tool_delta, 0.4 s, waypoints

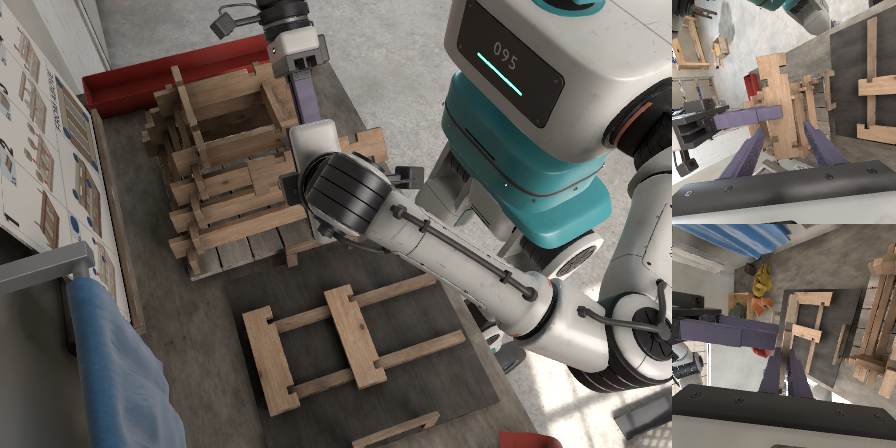R -21 591 498, 24 71 -66, -24 70 67, 11. L -44 578 461, -23 71 67, 23 71 -67, 72. Base. Camera 1709, 1 84 54, 100 -1 0

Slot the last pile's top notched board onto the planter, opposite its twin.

R502522473482481476489 L511543504484520523487 B500500500
